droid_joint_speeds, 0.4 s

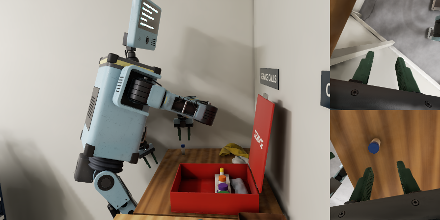R joints 86 3 -86 96 66 -94 32, 376 69 873, 1 1 -100, 86 -52 1, 42. L joints -17 32 -27 132 2 -61 -59, 202 182 707, 36 -21 -91, -91 13 -39, 39. Torso joints 461. Base. Camera -239 -1289 1285, 34 93 -16, 93 -36 -6

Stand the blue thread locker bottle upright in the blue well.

[-0.06, -0.18, -0.06, -0.23, -0.08, 0.07, -0.03, 0.61, 0.00, 0.00, 0.00, 0.00, 0.00, 0.00, 0.00, 0.64, 0.000, 0.000, 0.000, 0.000]
